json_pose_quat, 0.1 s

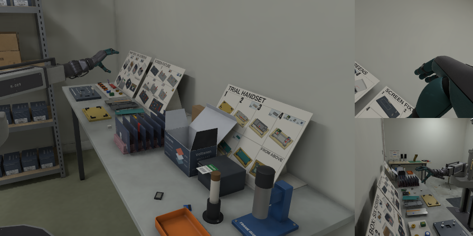R 562 605 1078, 75 49 -44, 34 28 90, 93, tips 15 -10 122, 21 103 119, 4 105 123, -13 105 119, -28 102 98. Base. Camera 663 -1072 1345, 16 92 -35, 99 -16 2
{"arm": {"position": [0.562, 0.605, 1.078], "rotation": [0.264, 0.387, 0.755, 0.459], "gripper": 0.093, "thumb": [0.015, -0.010, 0.122], "index": [0.021, 0.103, 0.119], "middle": [0.004, 0.105, 0.123], "ring": [-0.013, 0.105, 0.119], "little": [-0.028, 0.102, 0.098]}, "base": [0.000, 0.000, 0.000]}

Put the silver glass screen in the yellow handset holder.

{"arm": {"position": [0.550, 0.615, 1.028], "rotation": [0.359, 0.198, 0.845, 0.343], "little": [-0.028, 0.101, 0.098]}}
